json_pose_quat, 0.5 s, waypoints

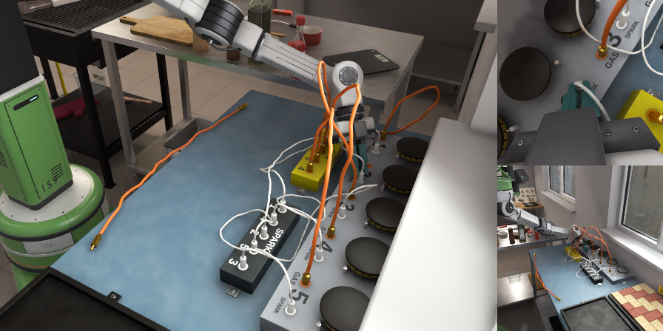R 990 141 59, 43 -44 -79, -74 -68 -2, 11. Base. Camera 1153 -726 721, -37 70 -61, 88 48 1
{"arm": {"position": [0.990, 0.141, 0.059], "rotation": [0.121, 0.864, -0.385, 0.302], "gripper": 0.011}, "base": [0.000, 0.000, 0.000]}

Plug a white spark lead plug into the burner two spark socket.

{"arm": {"position": [0.990, 0.141, 0.061], "rotation": [0.125, 0.869, -0.375, 0.298], "gripper": 0.000}}
